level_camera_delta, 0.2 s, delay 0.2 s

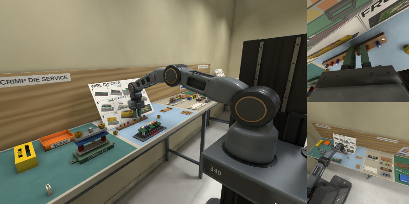R -120 324 878, 0 100 0, 88 0 47, 17. Base. Camera 366, -1 26 97, 100 3 0

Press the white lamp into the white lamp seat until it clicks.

R499513501500500500500 B500500500
